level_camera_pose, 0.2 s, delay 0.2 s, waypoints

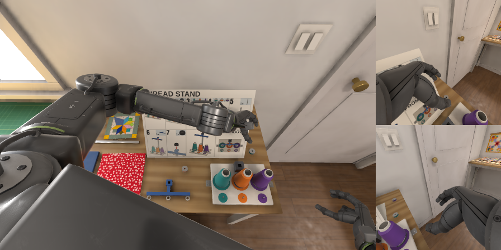R 397 529 94, -36 72 59, 85 0 52, 55, tips 13 6 104, 20 73 105, 5 73 105, -9 34 56, -18 33 50. L 207 478 294, 57 78 -24, -39 0 -92, 55, tips 12 -5 105, 20 -73 105, 6 -73 105, -8 -34 56, -18 -33 50. Base. Head 23 56. Camera 706, 0 83 56, 100 0 0
R599632274464572559585500552055t500500500i500500500m500500500r500500500l500500500 L552619324557578476461500408055t500500500i500500500m500500500r500500500l500500500 B500500500 E500500

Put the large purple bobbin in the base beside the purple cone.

R599632273464572559585500552054i500501500 L551619323558578476461500408055l500500499 B510487533
